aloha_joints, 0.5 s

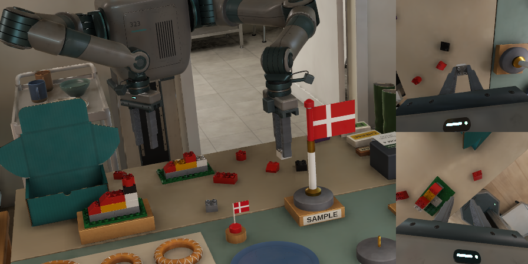R joints 111 34 -122 134 -92 64 -24, 436 -153 91, 1 0 -100, -87 -49 0, 50. L joints 94 22 -102 69 -84 81 -47, 741 153 97, 2 0 -100, 100 -6 2, 30. Torso joints 671. Base. Camera 2251 -619 832, -88 31 -36, 37 92 -10
[1.635, 0.385, -1.779, 1.212, -1.468, 1.409, -0.817, 0.24, 1.931, 0.593, -2.129, 2.333, -1.602, 1.122, -0.413, 0.39, 0.671, 0.000, 0.000, 0.000]

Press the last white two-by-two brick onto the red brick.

[1.671, 0.351, -1.776, 1.598, -1.488, 1.395, -0.445, 0.00, 1.907, 0.833, -2.194, 2.355, -1.682, 1.153, -0.999, 0.39, 0.671, 0.000, 0.000, 0.000]
